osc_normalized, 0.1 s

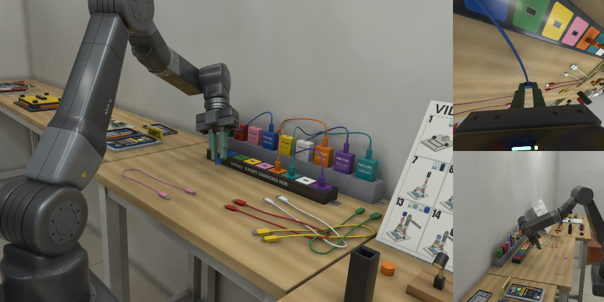R 533 66 66, -31 -45 -84, 43 -85 30, 15. Base. Camera -130 -672 385, 65 70 -29, 74 -67 4

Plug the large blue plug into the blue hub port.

[0.037, 0.018, 0.020, -0.023, -0.186, 0.000, 0.86, 0.000, 0.000, 0.000]
